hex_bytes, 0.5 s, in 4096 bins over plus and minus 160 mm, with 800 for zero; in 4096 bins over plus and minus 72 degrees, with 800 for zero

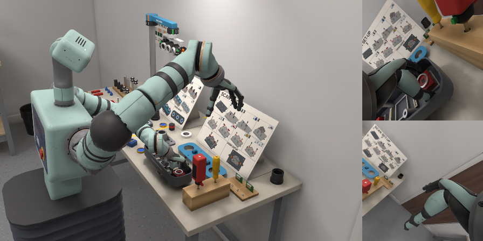R 126 422 895, 0 100 1, 87 -1 50, 81, tips 13 -10 103, 18 89 104, 3 90 105. L 0 886 1225, 1 100 1, -86 1 -50, 52, tips 13 -7 105, 18 -73 105, 3 -70 105. Base. Camera 1746, 1 46 89, 100 -1 0

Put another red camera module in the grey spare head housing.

7FC81080780080080000080080080080080080080080080064E81F5127F97F57E046D80080080080080080080084A80E805802800
